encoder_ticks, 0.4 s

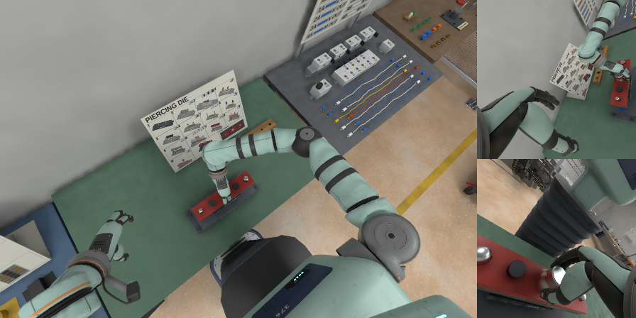R joints 72 30 -85 75 147 -95 -80, 383 -56 1000, 0 1 -100, -93 37 0, 36, tips 12 15 105, 21 63 105, 5 64 106. L joints 73 92 -50 131 114 -76 54, 382 225 1290, 0 0 -100, -87 50 0, 66, tips 12 0 104, 20 -79 105, 5 -79 105. Torso joints 418. Base. Camera 244 64 1844, 24 -27 -93, -60 -80 8
2863,2391,1083,2900,3719,965,1141,36,12,15,105,21,63,105,5,64,106,2882,3096,1483,3539,3347,1186,2662,66,12,0,104,20,-79,105,5,-79,105,418,0,0,2048

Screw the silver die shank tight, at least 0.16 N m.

2926,2262,1029,2826,3752,663,904,37,13,14,105,20,64,105,5,64,106,2883,3096,1484,3539,3349,1185,2662,66,12,0,104,20,-79,105,5,-79,105,417,0,0,2048
